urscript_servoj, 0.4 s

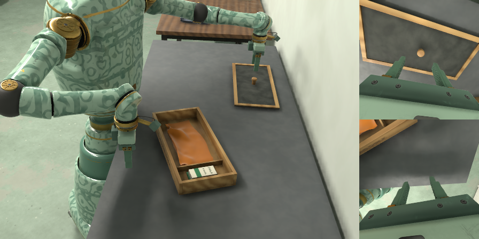R joints 69 79 -78 127 107 -98 48, 350 -345 142, 0 0 -100, 50 -86 0, 53. L joints 55 56 -40 63 102 -111 55, 501 533 110, 0 -2 -100, 38 -92 2, 70. Torso joints 354. Base. Camera 855 -1087 897, -34 75 -57, 90 43 2
servoj([1.2124, 1.3701, -1.3682, 2.2124, 1.8683, -1.7065, 0.8439]) # right
rq_move(132) # right
servoj([0.9525, 0.9844, -0.7065, 1.0959, 1.7801, -1.9353, 0.9583]) # left
rq_move(94) # left
set_torso([0.354])
set_base([0.000, 0.000, 0.0000])

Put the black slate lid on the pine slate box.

servoj([1.2132, 1.3697, -1.3684, 2.2133, 1.8692, -1.7084, 0.8460]) # right
servoj([0.9503, 0.9865, -0.7053, 1.0983, 1.7802, -1.9326, 0.9572]) # left
set_base([0.001, 0.010, -0.0259])
